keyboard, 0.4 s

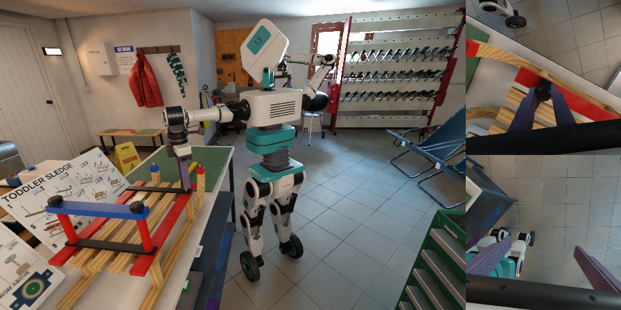R 343 236 1608, 0 100 0, 89 0 46, 128. L -198 412 692, 0 100 0, 47 0 -88, 29. Base. Camera 602, -2 40 92, 100 4 0

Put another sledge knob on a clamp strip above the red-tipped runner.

L> f6 x29
